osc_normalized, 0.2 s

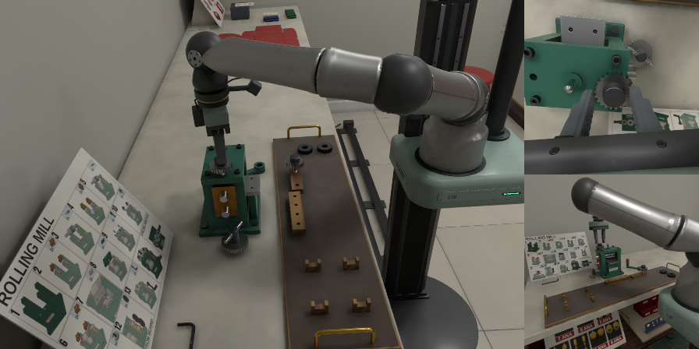R 146 -553 223, 0 0 -100, 99 17 0, 39. Base. Camera 973 -439 718, -83 -3 -56, 1 100 -7

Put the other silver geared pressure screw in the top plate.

[-0.104, 0.090, 0.068, -0.006, -0.005, 0.317, 0.29, 0.000, 0.000, 0.000]
